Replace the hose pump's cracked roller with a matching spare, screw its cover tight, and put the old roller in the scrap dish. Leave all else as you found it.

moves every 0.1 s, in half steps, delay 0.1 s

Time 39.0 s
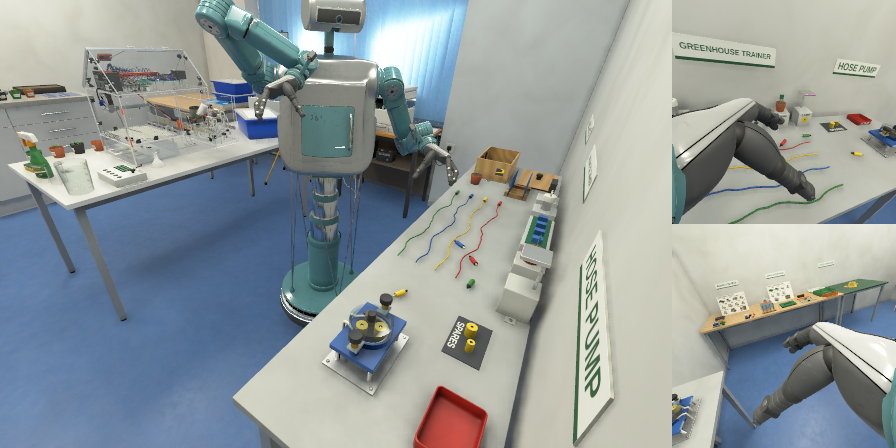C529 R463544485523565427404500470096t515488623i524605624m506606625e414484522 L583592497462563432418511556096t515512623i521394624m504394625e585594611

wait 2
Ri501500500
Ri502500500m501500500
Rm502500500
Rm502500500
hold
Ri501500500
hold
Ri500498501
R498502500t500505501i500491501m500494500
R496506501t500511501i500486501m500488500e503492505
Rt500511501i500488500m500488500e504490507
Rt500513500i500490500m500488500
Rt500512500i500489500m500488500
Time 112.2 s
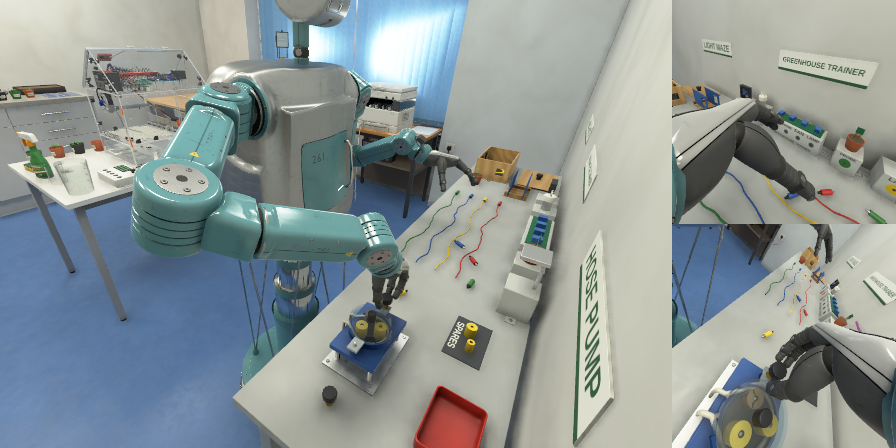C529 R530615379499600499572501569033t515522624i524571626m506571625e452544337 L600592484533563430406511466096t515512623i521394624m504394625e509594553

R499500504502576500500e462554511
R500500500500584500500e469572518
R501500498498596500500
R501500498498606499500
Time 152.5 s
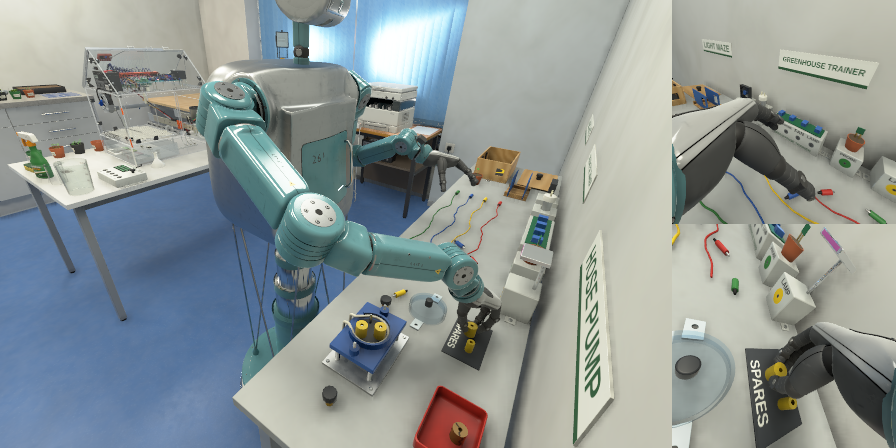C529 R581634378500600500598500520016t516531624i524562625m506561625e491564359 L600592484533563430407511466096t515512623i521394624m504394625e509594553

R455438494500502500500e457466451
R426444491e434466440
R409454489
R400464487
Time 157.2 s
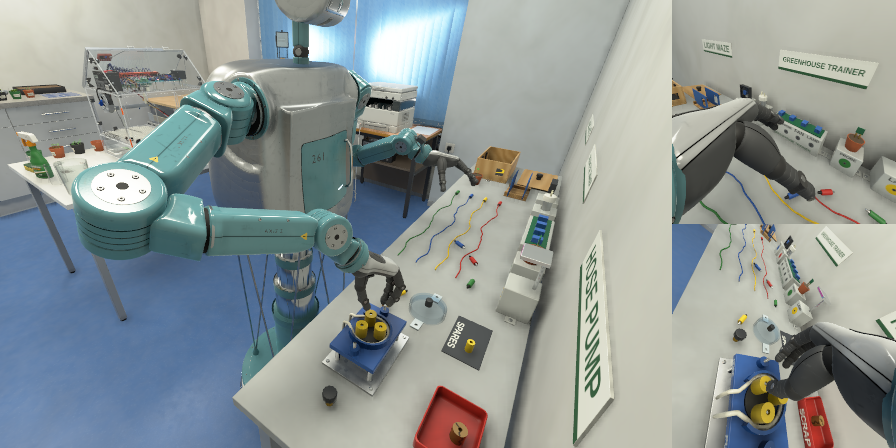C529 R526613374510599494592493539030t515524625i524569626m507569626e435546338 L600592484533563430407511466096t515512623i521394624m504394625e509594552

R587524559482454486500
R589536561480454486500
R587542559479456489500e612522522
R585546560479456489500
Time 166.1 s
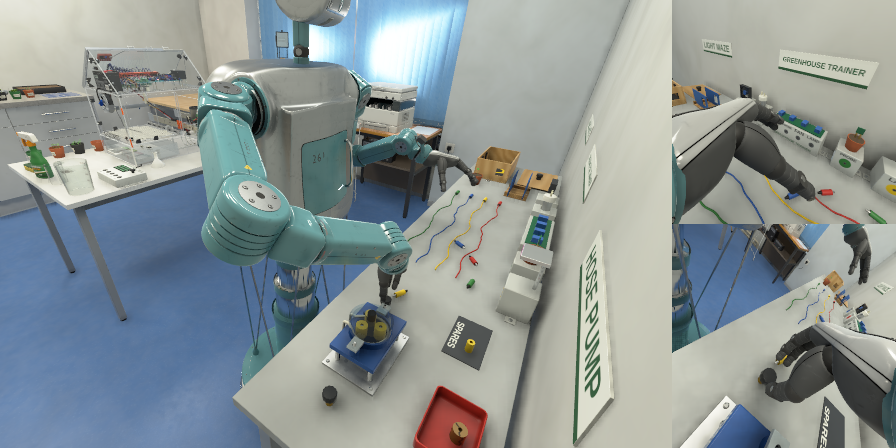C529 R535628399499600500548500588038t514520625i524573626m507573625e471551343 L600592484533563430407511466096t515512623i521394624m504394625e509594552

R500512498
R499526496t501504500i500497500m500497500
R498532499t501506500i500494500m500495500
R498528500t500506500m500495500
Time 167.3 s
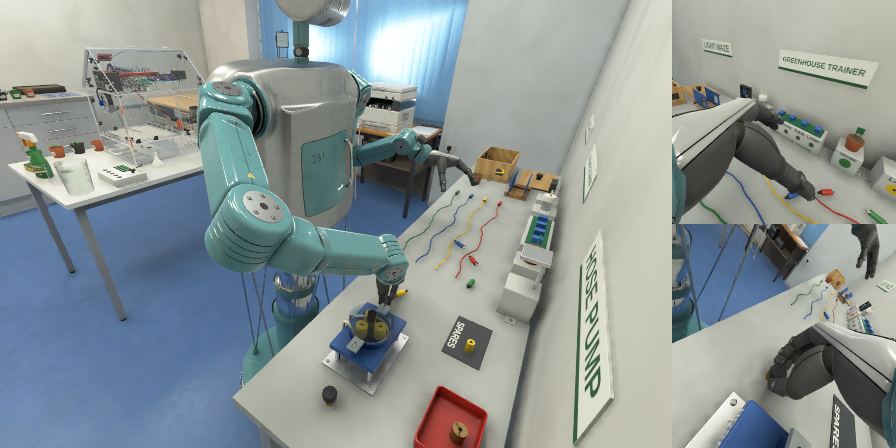C529 R535635399500600500548500588021t515528624i524564625m507565625e471555344 L600592484533563430407511466096t515512623i521394624m504394625e509594552

hold
R500492500500490500500i499494499
R500476500500472500500m499495498
R499460494500454500500t501510497
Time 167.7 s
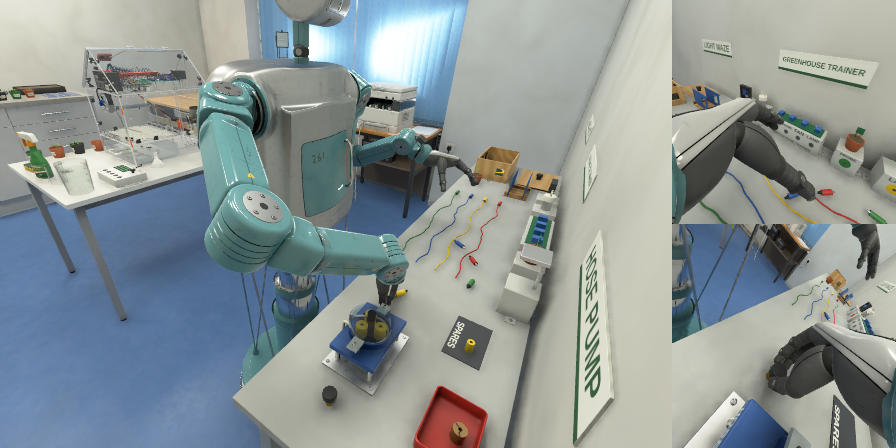C529 R535634399500600500546500589020t515529625i524564626m507565625e471554344 L600592484533563430407511466096t515512623i521394624m504394625e509594552

R497448486500436500500e526480504
R494446477500426500500t501511497i499493498e534476506
R494446466500422500500t501512497m500495498e537476509
R490450457500422500500t501513497i499492498m500494498e538476511
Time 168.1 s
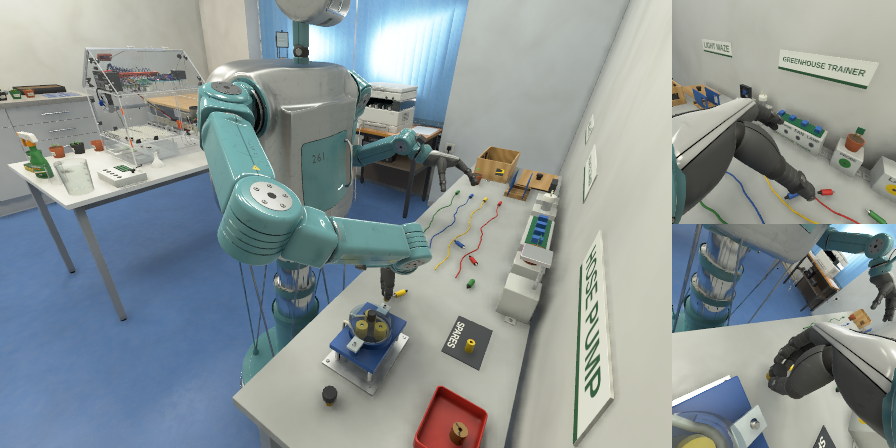C529 R534625396501600500506500600020t515529624i524564626m506565625e476551345 L600592484533563430407511466096t515512623i521394624m504394625e509594552

R489450455500422500500
R489450453499422502500
R491450453499422502500
R491458457498422500500e535470516
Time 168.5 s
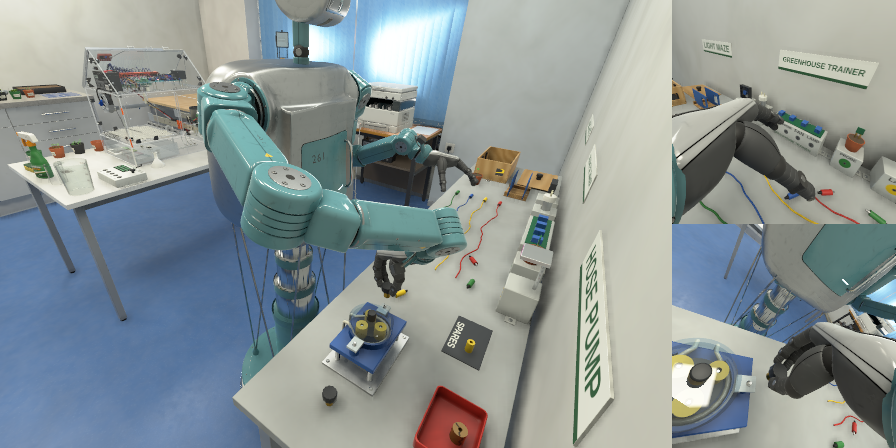C529 R532614387501600501452500588020t515529625i524564626m506564625e483546347 L600592484533563430407511466096t515512623i521394624m504394625e509594552

R491472461498422500500e533472517
R493494473498432500500
R497518486498448500500
R499526496498466500500
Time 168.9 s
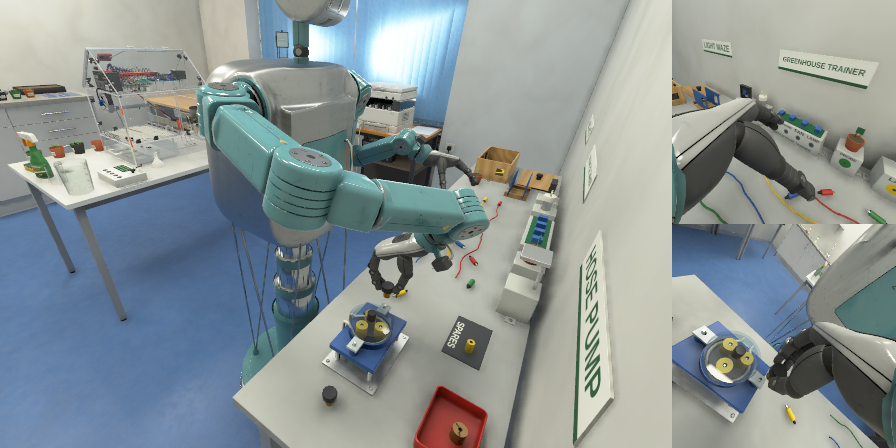C529 R530608379500600501414500550020t515529625i524564626m506564625e490541350 L600592484533563430407511466096t515512623i521394624m504394625e509594552

R500516500498484500500
hold
hold
R500506500
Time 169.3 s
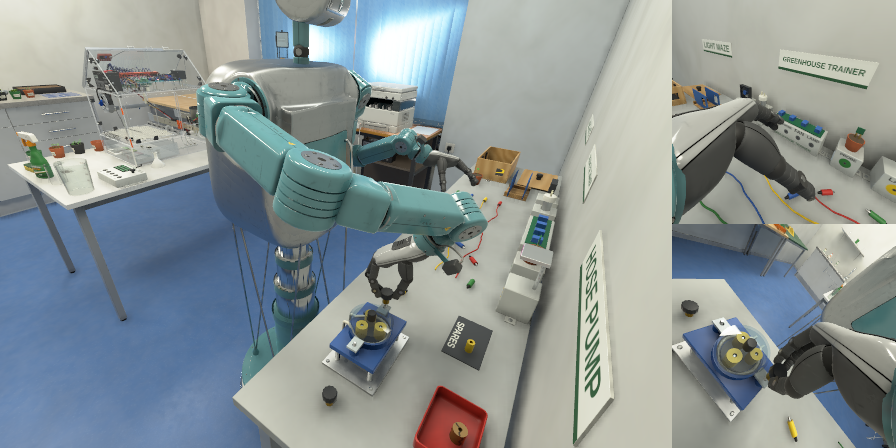C529 R530611379500600500407500536020t515529625i524564626m506564625e492543352 L600592484533563430407511466096t515512623i521394624m504394625e509594552

R500514498
R500518500
R500514500
R500508500
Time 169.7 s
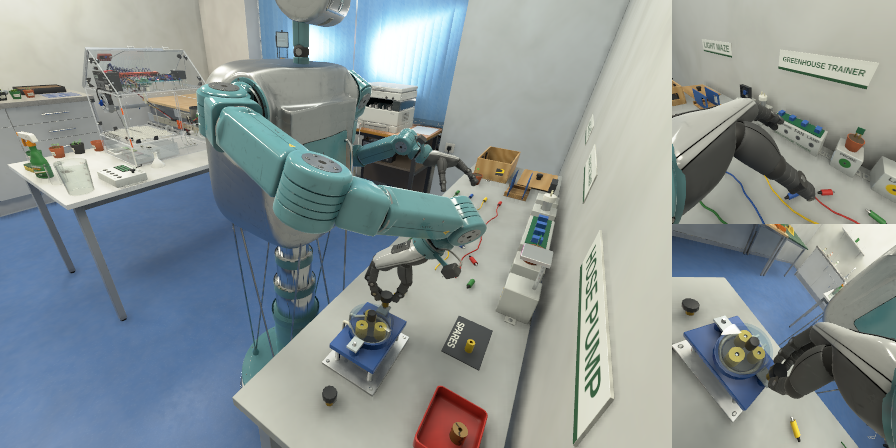C529 R530614379500600500407500536020t515529625i524564626m506564625e492544353 L600592484533563430407511466096t515512623i521394624m504394625e509594552

hold
hold
R500500500500516500500t503515496
R502500501500536500500t503516495i499492497
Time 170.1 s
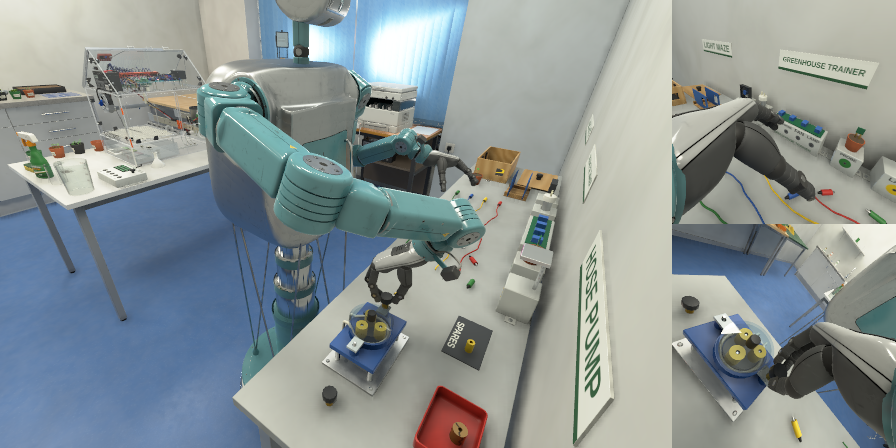C529 R530615379500600500407500536020t514529625i524563626m506564625e492545353 L600592484533563430407511466096t515512623i521394624m504394625e509594552

R502500500500568500500e468504477
R500500500500596498500
R500500500500610498500e425502454
R500500498502612500500
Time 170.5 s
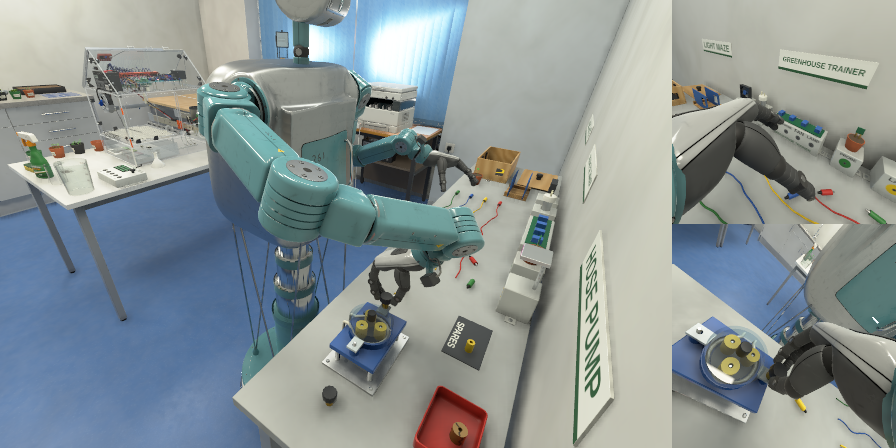C529 R530615379500600499432501573019t515530624i525564625m506564625e485546348 L600592484533563430406511466096t515512623i521394624m504394625e509594552

R500500498502612500500e408496459
R500500498502614500500
R500500498500614498500
R500500498500610498500e412480478
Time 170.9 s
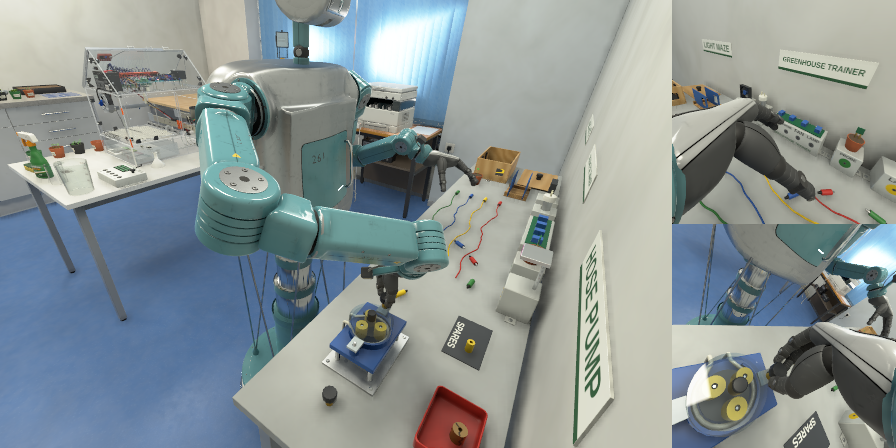C529 R530615379500600500507500600019t515530624i525564625m506564625e467545340 L600592484533563429406511466096t515512623i521394624m504394625e509594553

R500500498500596498500
R500500498500582500500
R500500500500574500500
R498502500502572500500t502514496i498490497m500493497
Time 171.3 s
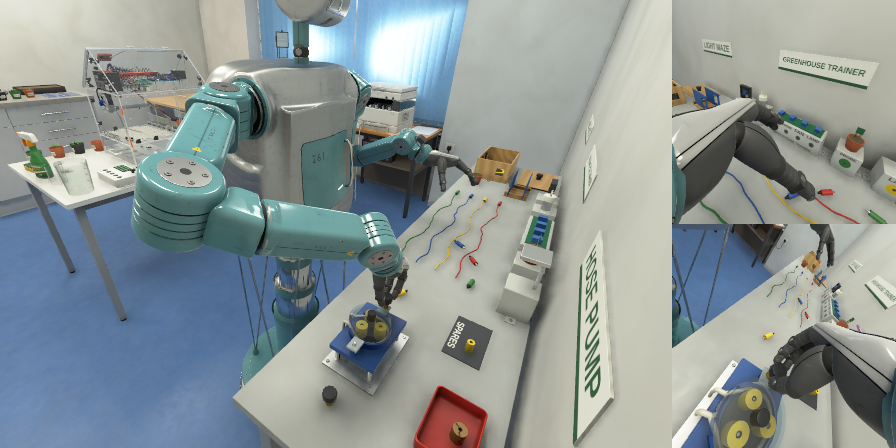C529 R530615379500600499570501572019t515530624i525564625m506565625e453541337 L600592484533563430407511466096t515512623i521394624m504394625e509594553

R498500500502570500500
R498500500500572500500
R498502500498580500500
R500502500500594500500
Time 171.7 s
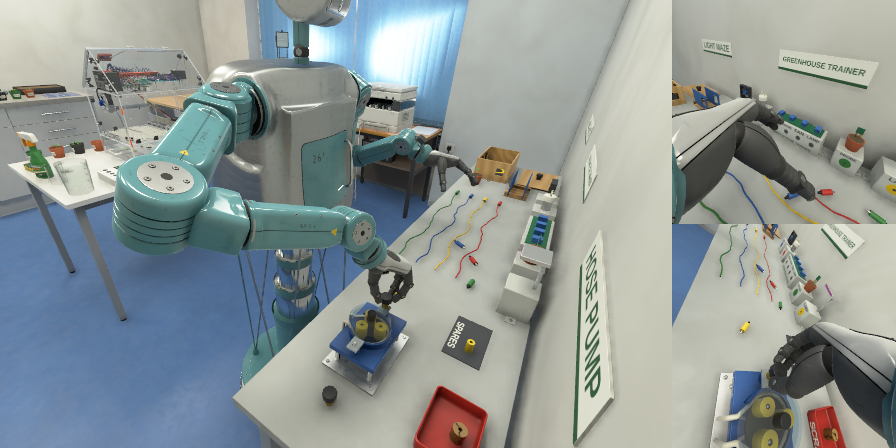C529 R530615379500600500596500528019t515530624i525564625m506565625e448544337 L600592484533563430406511466096t515512623i521394624m504394625e509594552

R500500500500604500500
R500500500500610500500
R500500500500614500500e580564534
R500500500498616500500
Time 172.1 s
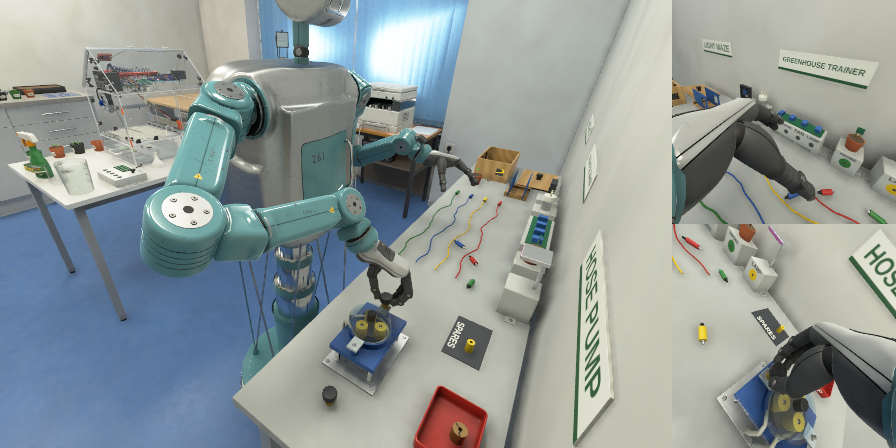C529 R530615379500600501591500459019t515530624i525564625m507564625e453555340 L600592484533563430407511466096t515512623i521394624m504394625e509594552

R500500500498598500500t501507498i499495499m500497499
R500500500498570500500t500501500i500501500m500501500e558536537
R498500500499540502500t500499500
R498500500499516502500i500502500m500502500
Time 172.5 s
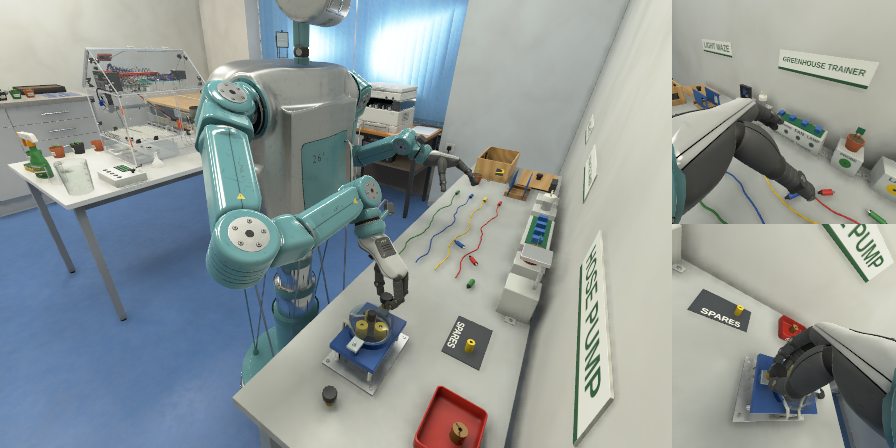C529 R530615379501600500545500411021t514528624i525564626m507565625e468566348 L600592484533563430407511466096t515512623i521394624m504394625e509594552

Rt501499500i500502500m500502500
Rt501498500i500503500m500503500
Rt501495500i500505500m500504500
Ri499504500
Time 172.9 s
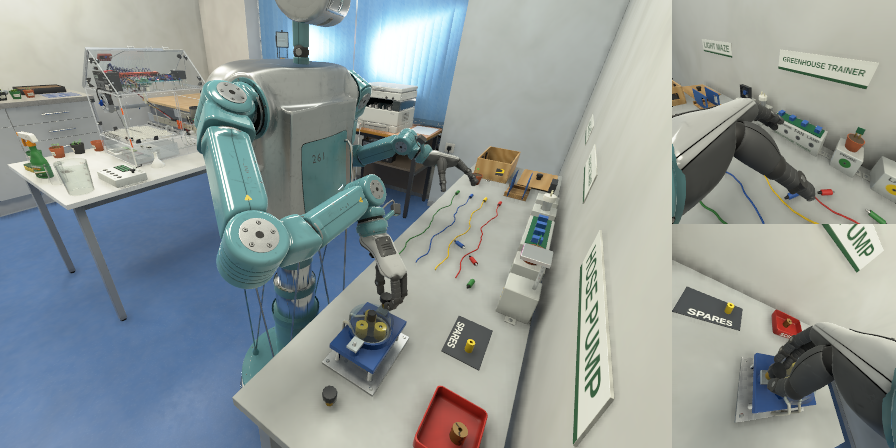C529 R530615379500600500538500408026t515526624i525567626m507568625e470567349 L600592484533563430407511466096t515512623i521394624m504394625e509594552

Rt500497500
R500500500500498500500
R500500500500484500500
R500500500500462500500
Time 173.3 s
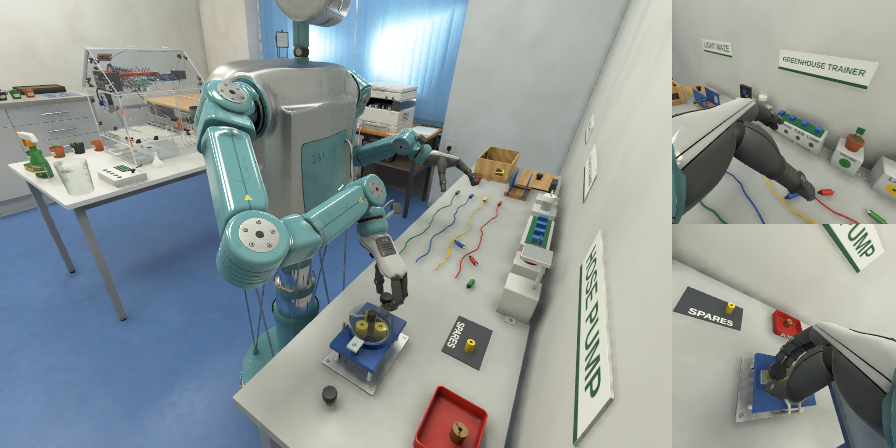C529 R530615379500600500540500408033t515523624i524570626m507570625e470567349 L600592484533563430407511466096t515512623i521394624m504394625e509594552

R500500500500430500500
R500500498500402500500e421444453
R500500498500390500500
R498500500500388500500
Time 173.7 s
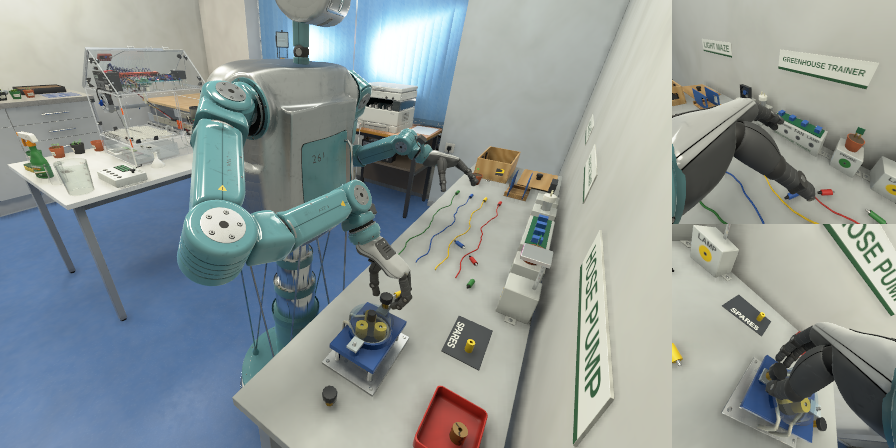C529 R530615379500600499582500443033t515522624i524571626m507570625e460560343 L600592484533563429406511466096t515512623i521394624m504394625e509594552

R498500500502388501500e439436476
R500498498502392501500e466430479
R501496498502408500500
R501498498501422498500
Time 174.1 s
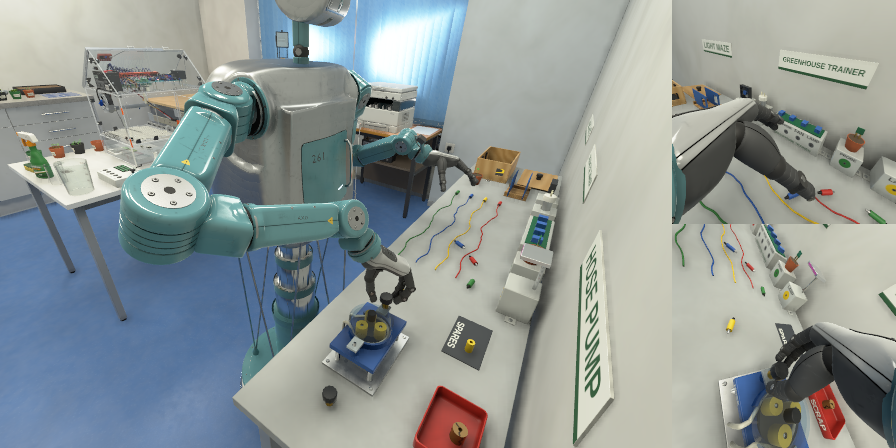C529 R530615379499600499599501517033t515522624i524571626m507570625e448547337 L600592484533563430407511466096t515512623i521394624m504394625e509594552

R502500500502430500500
R503500497500432500500
R503498497500432500500
R502498500500432500500
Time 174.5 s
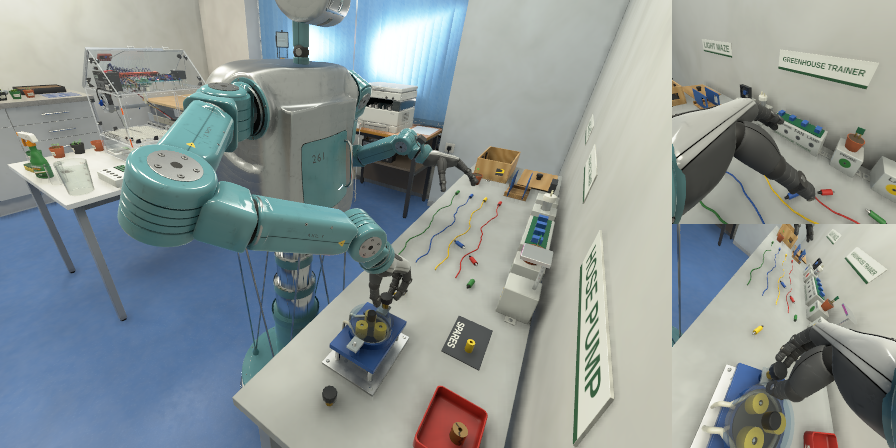C529 R530615379500600499578501562033t515522624i524571626m507570625e451540336 L600592484533563430407511466096t515512623i521394624m504394625e509594552

R500500502500422500500e533532508
R500500502500406500500
R500500502502392501500
R502498501500386500500e593512527
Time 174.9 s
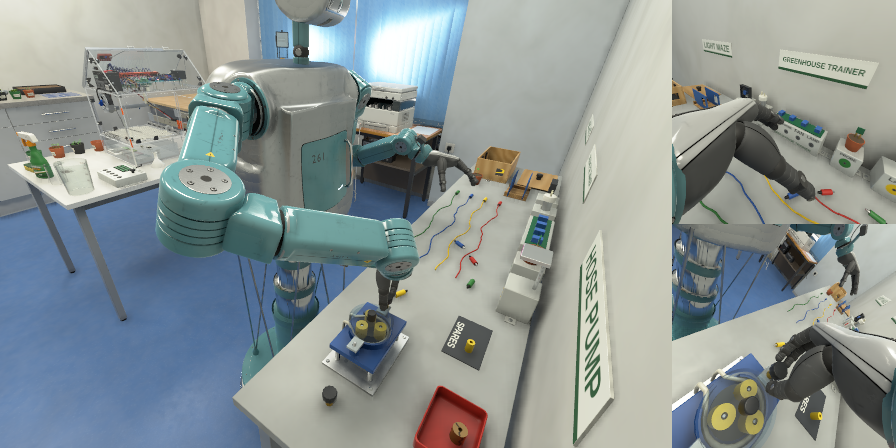C529 R530615379500600499529501596033t515522624i524571626m507570625e459544338 L600592484533563430407511466096t515512623i521394624m504394625e509594552

R500500502500386500500
R500500502498386500500e596498540
R500500502498386500500t500506500i500494500m500495500
R502500500498386500500
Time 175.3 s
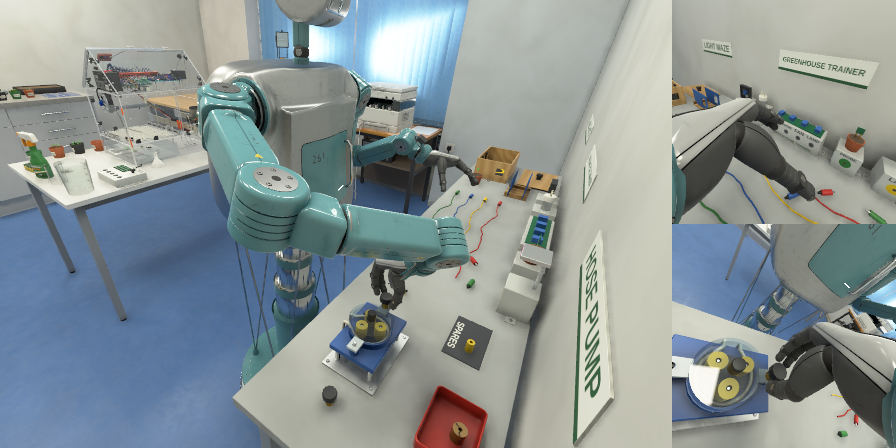C529 R530615379501600501450500586033t515523625i524570626m507570625e478546344 L600592484533563430407511466096t515512623i521394624m504394625e509594552

R500502500498400500500t500506500i500494500e563490540
R500500498496428501500t500505500i500494500m500495500
R500500498496458499500t500500499i500499500
R500500498498482500500m500495500
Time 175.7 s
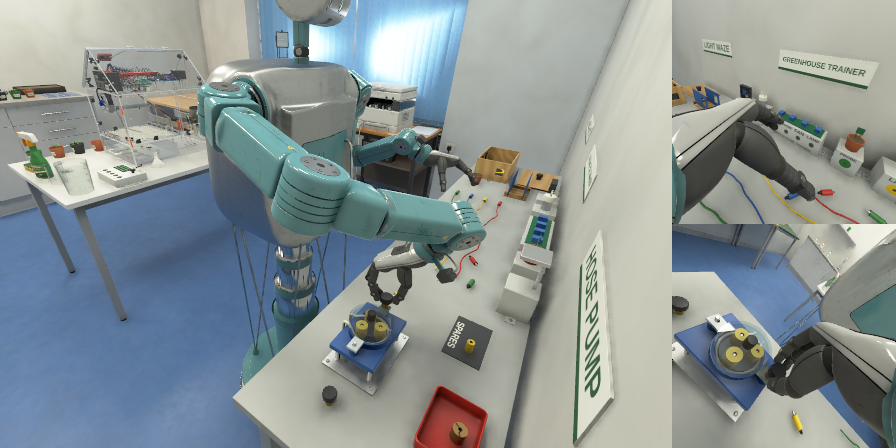C529 R530615379500600500409500541022t515527625i524565626m507564625e491545352 L600592484533563430407511466096t515512623i521394624m504394625e509594552

R501500498500502500500t500507498i499495498m500499499
R501502498500522500500t501514497i499492498m500497498
R501502498500548498500t501518496i499490497m499495497
R500502498500580498500m499493497e457506469
